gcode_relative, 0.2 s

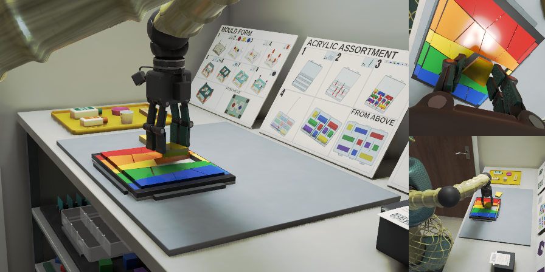R 644 -93 929, 0 0 -100, 100 6 1, 54. Base. Camera -28 -915 1236, 66 70 -27, 73 -68 3

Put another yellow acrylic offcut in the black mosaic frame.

G91 G1 X0.1 Y-0.2 Z-5.5 A0.0 B0.0 C0.0 S45.6
